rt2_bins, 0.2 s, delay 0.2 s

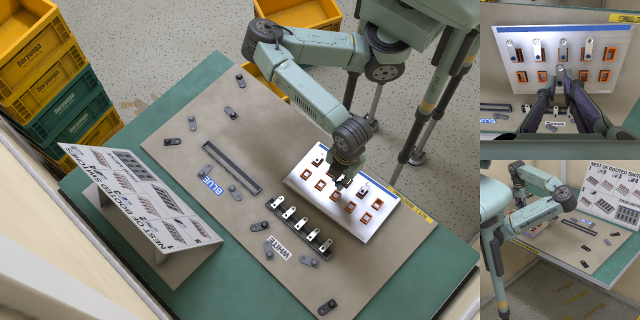R 565 124 101, 2 -1 -100, -1 100 -1, 14. Base. Camera 1084 375 1376, -27 -35 -90, -68 73 -8

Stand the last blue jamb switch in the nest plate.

0 118 157 128 128 129 130 239 128 128 128
